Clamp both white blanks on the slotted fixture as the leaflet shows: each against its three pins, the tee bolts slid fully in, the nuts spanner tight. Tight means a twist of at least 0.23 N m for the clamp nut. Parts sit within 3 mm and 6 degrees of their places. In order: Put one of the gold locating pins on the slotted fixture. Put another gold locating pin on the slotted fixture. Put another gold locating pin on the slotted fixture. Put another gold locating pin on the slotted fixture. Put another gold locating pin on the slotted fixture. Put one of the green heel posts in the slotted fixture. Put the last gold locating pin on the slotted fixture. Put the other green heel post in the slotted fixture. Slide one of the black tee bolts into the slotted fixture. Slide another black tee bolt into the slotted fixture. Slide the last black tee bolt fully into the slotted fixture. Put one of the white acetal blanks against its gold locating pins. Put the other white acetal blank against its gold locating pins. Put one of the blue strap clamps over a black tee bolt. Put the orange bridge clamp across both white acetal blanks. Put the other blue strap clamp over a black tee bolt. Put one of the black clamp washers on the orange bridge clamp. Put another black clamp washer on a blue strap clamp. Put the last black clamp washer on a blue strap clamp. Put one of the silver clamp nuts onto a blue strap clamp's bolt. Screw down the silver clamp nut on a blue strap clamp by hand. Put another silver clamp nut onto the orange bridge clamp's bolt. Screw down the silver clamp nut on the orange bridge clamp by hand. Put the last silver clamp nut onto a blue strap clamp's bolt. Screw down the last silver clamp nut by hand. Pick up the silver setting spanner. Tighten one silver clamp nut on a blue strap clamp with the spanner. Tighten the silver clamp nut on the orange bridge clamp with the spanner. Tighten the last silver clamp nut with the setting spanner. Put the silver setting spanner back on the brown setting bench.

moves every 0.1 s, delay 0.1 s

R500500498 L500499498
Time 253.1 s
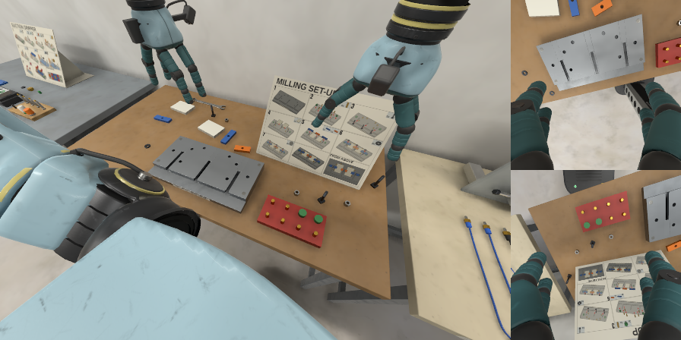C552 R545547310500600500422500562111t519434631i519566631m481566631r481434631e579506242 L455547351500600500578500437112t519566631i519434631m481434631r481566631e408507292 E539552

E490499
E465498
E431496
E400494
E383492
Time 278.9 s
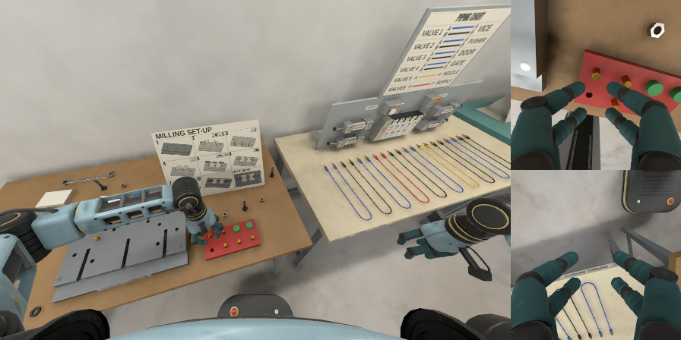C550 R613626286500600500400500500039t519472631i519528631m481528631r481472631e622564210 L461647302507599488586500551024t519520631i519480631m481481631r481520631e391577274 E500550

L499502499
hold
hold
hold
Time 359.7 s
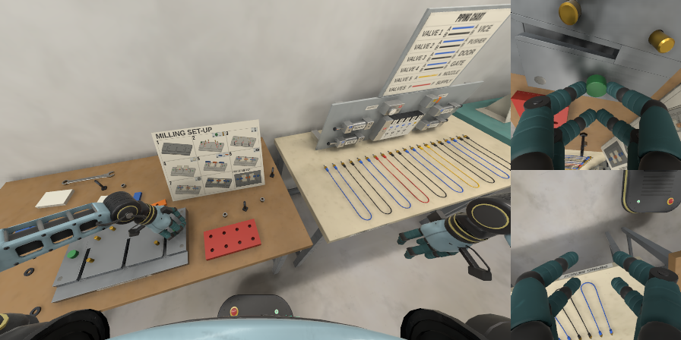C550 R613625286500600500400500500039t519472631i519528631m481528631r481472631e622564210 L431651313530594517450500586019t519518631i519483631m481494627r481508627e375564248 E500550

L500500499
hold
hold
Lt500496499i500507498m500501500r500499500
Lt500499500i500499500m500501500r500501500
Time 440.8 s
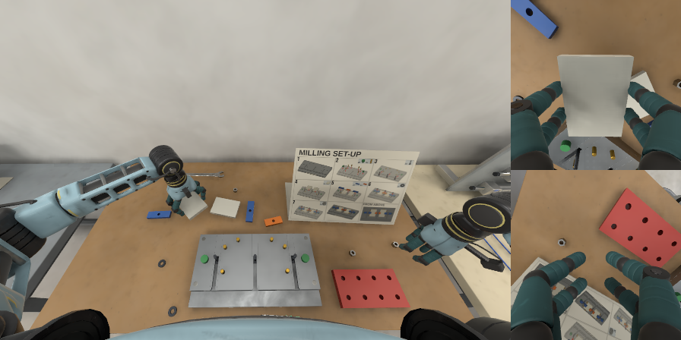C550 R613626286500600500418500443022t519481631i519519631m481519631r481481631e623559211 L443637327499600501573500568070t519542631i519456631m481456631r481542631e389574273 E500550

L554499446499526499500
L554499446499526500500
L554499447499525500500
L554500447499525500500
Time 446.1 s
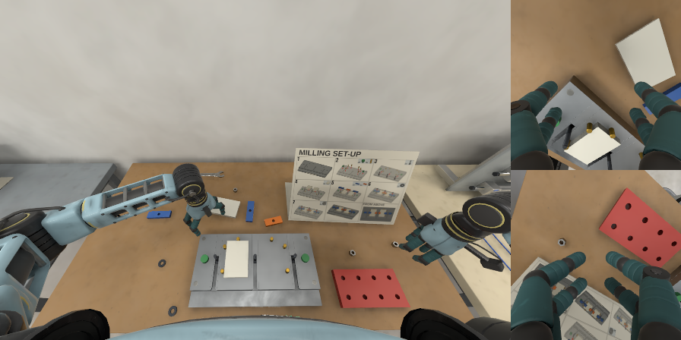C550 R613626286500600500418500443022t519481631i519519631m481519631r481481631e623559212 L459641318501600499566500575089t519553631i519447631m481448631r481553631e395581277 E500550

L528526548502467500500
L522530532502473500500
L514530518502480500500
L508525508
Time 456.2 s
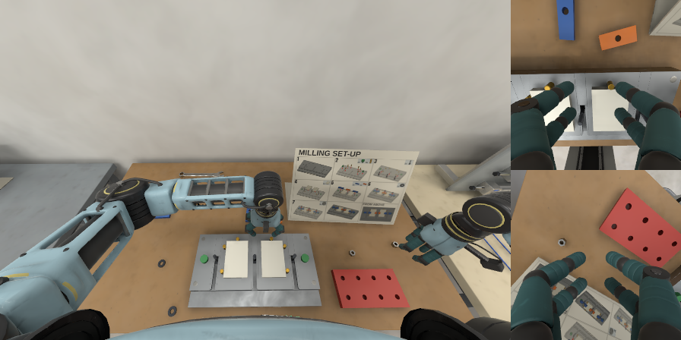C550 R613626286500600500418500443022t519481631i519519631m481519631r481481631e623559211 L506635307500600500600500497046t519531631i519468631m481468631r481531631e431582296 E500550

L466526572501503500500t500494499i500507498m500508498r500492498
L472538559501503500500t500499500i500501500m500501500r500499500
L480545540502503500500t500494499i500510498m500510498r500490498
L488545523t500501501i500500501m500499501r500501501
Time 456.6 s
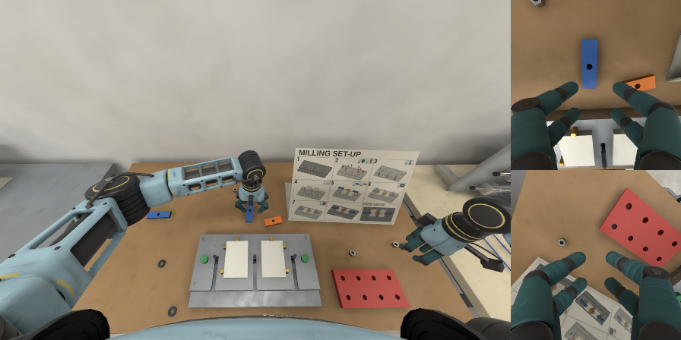C550 R613626286500600500418500443022t519481631i519519631m481519631r481481631e623559211 L497643329500600499600500494040t519527631i519472631m481472631r481527630e428579297 E500550

L494536510
L497525503r500504501
L498514500m500498500
Li500499500
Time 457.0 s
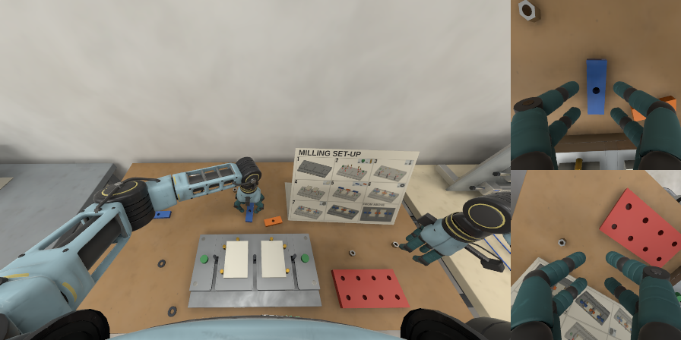C550 R613626286500600500418500443022t519481631i519519631m481519631r481481631e623559211 L495654333500600500600500492039t519528631i519472631m481472631r481527631e430582296 E500550

hold
hold
hold
L500507498500501500500
L501514497
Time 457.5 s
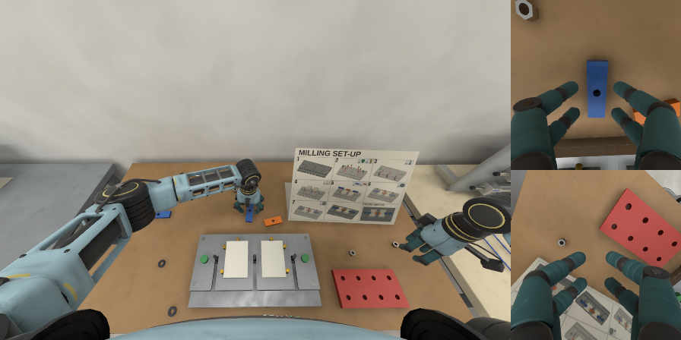C550 R613626286500600500418500443022t519481631i519519631m481519631r481481631e623559211 L495655333500600500600500492040t519528632i519472631m481472631r481528631e430583295 E500550

L501519497
L500519498
hold
L498508499
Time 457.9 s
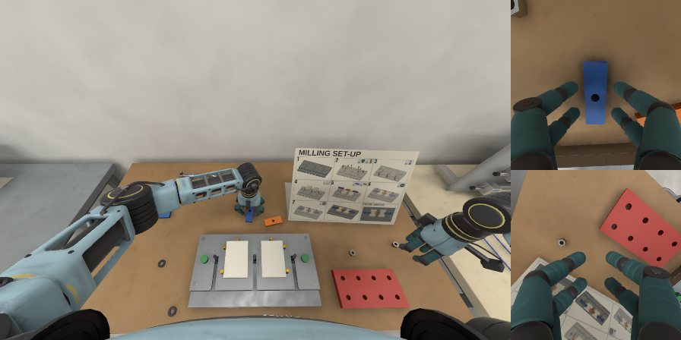C550 R613626286500600500418500443022t519481631i519519631m481519631r481481631e623559211 L495659333500600500600500491040t519528632i519472631m481472631r481528631e432585295 E500550

hold
hold
L499500499
hold
Lt500493500i500506500m500506500r500494500
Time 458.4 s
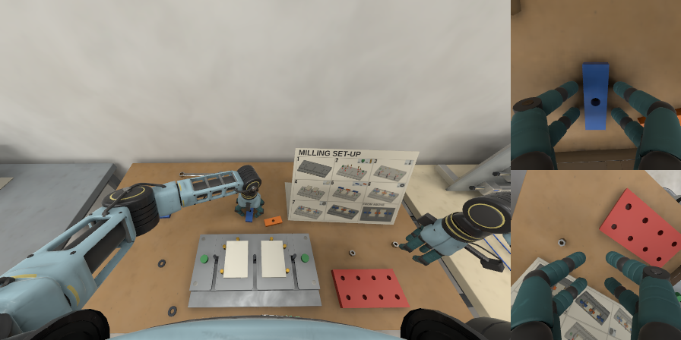C550 R613626286500600500418500443022t519481631i519519631m481519631r481481631e623559211 L495662333500600500600500491040t519528631i519472631m481472631r481528631e432586294 E500550

Lt500487500i500512500m500512500r500488500
Li500512500m500512500r500488500
Lt500497499i500504499m500504499r500496499
Lt500496498i500508497m500507498r500494498
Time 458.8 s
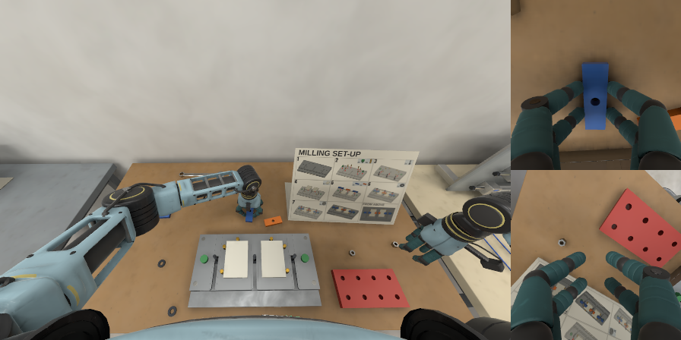C550 R613626286500600500418500443022t519481631i519519631m481519631r481481631e623559211 L495662333500600500600500491025t519520632i519479632m481479632r481520631e432586294 E500550

Lt500493496i500513495m500512495r500489495
Lt500492497r500488496
L499495499
L499489499500501499500
L500479498500507499500
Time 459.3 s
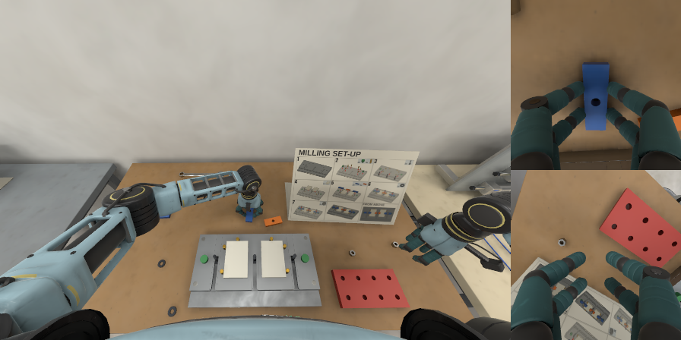C550 R613626286500600500418500443022t519481631i519519631m481519631r481481631e623559211 L495662333500600500600500491023t519519631i519480631m481480631r481520631e432586294 E500550

L501470497500514500500
L505461492500522500500e494487506
L510455486500527500500
L518454475500533500500
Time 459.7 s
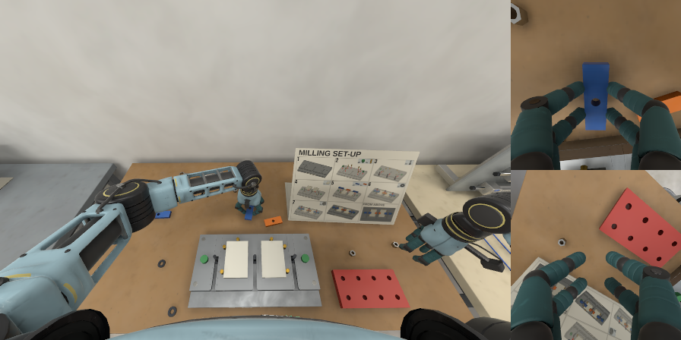C550 R613626286500600500418500443022t519481631i519519631m481519631r481481631e623559211 L495656332500600500599500483023t519519631i519480631m481480631r481520631e430583295 E500550

L525456466500537500500
L533465455500540500500
L538474449499542500500
L542484444499543501500
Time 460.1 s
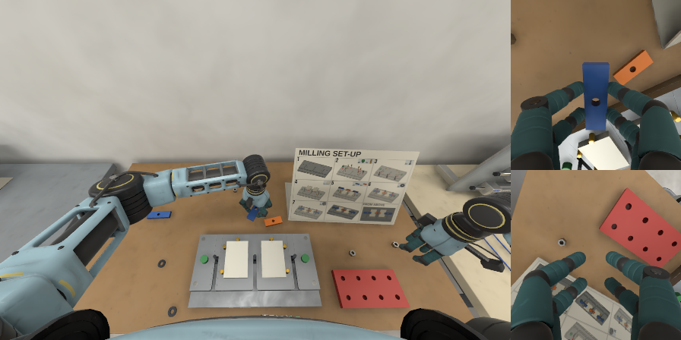C550 R613626286500600500418500443022t519481631i519519631m481519631r481481631e623559211 L503641323501600501584500446023t519519631i519480631m481480631r481520631e430578298 E500550

L543490442499543501500
L544495442500542500500
L542497443500541500500
L539498447500539500500
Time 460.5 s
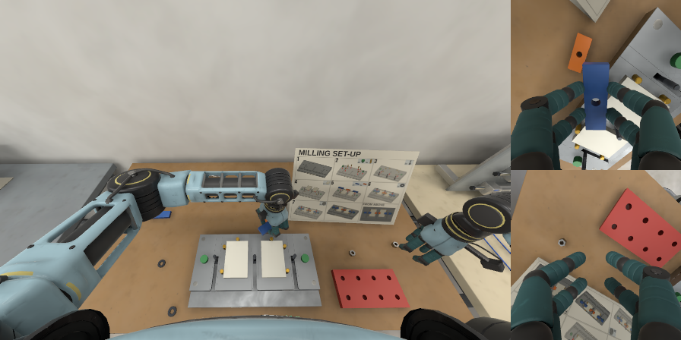C550 R613626286500600500418500443022t519481631i519519631m481519631r481481631e623559211 L516638307500600500552500414023t519519631i519480631m481480631r481520631e440577299 E500550

L535498452499535500500
L530499458499530499500
L525500465499525499500
L516505476500517499500
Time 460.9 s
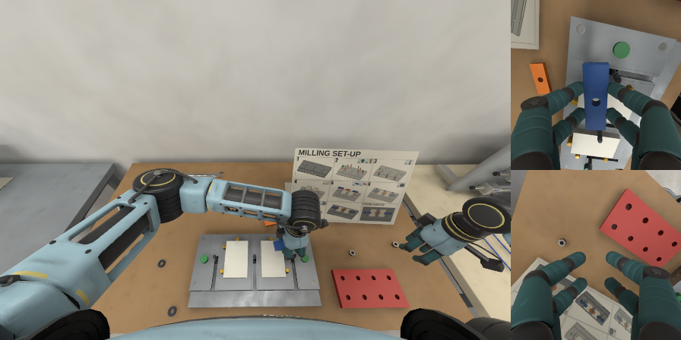C550 R612626286500600500418500443022t519481631i519519631m481519631r481481631e623559211 L527637291499600500514500401023t519519631i519480631m481480631r481520631e451576299 E500550

L508509487
L502509495
L500505498
hold
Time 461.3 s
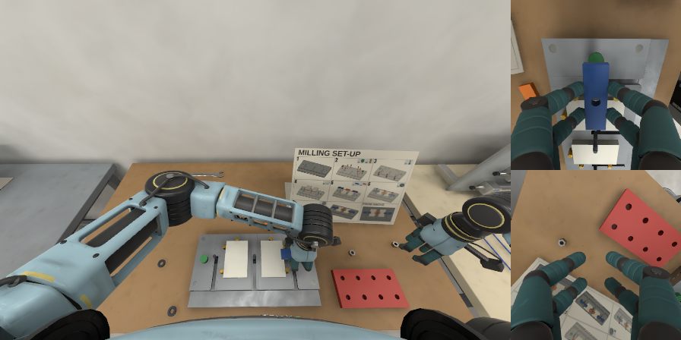C550 R612626286500600500418500443022t519481631i519519631m481519631r481481631e622559211 L532640286500600500500500400023t519519631i519480631m481480631r481520631e456577298 E500550

hold
hold
L499500499
L499502500
L498504500
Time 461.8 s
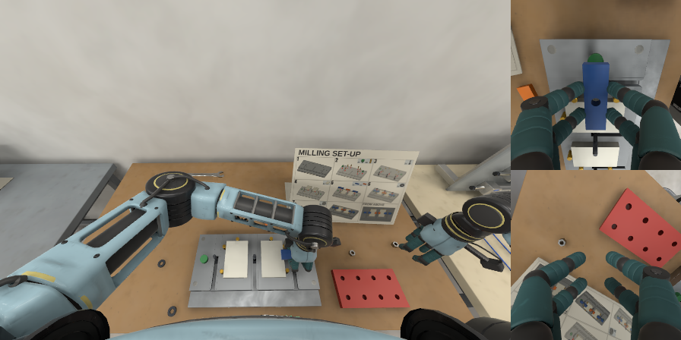C550 R612626286500600500418500443022t519481631i519519631m481519631r481481631e623559211 L532641286500600500500500400023t519519631i519480631m481480631r481520631e456577297 E500550

L498506499e500506497
L499510499
L499515499
L499518499
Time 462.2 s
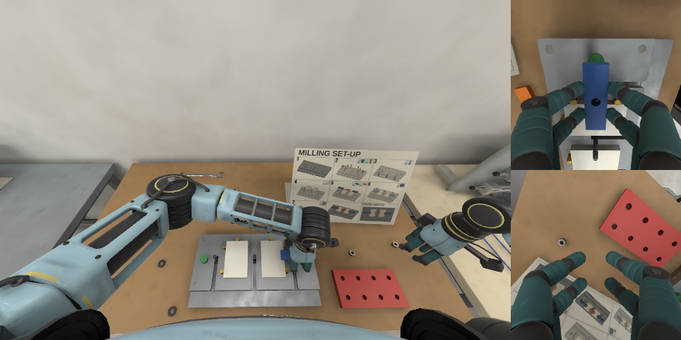C550 R612626286500600500418500443022t519481631i519519631m481519631r481481631e623559211 L532643286500600500500500400023t519519631i519480631m481480631r481520631e456579297 E500550

L499518499
L499514498
L499510499
hold
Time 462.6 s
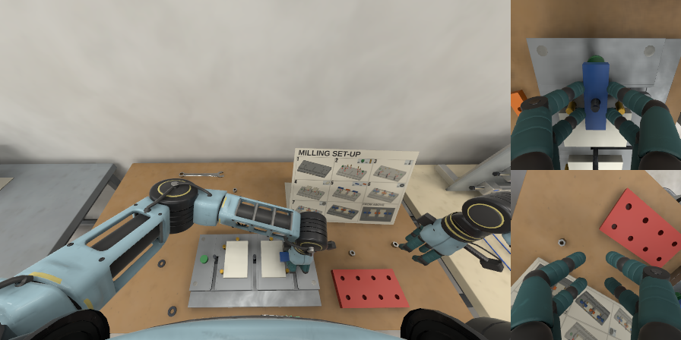C550 R612626286500600500418500443022t519481631i519519631m481519631r481481631e623559211 L532648286500600500500500400023t519519631i519480631m481480631r481520631e456581295 E500550

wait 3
Lt500497499i500506498m500505498r500494498
Lt500501500i500501500m500501500r500501500
Lt500502500i500498500m500498500r500502500
Lt500504500i500496500m500496500r500504500
Lm500497500
